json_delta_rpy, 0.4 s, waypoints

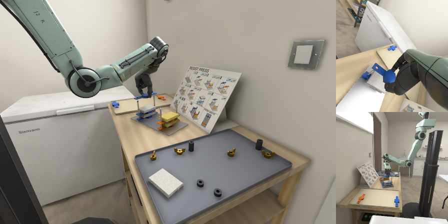R 490 223 146, 10 4 -99, -37 93 0, 25, tips 19 26 148, 19 87 150, 8 54 75, -13 51 67. Base. Camera 247 -593 373, 39 84 -37, 90 -42 -2

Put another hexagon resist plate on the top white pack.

{"arm": {"position": {"x": 0.9, "y": -0.4, "z": -11.6}, "rotation": {"roll": 0.3, "pitch": -0.1, "yaw": -0.6}, "grip": 0.09, "thumb": {"thumb_x": 2.0, "thumb_y": 26.5, "thumb_z": -7.0}, "index": {"index_x": 4.0, "index_y": -25.9, "index_z": -7.0}, "middle": {"middle_x": 0.0, "middle_y": 0.0, "middle_z": -0.1}, "ring": {"ring_x": 0.0, "ring_y": 0.0, "ring_z": -0.1}}}
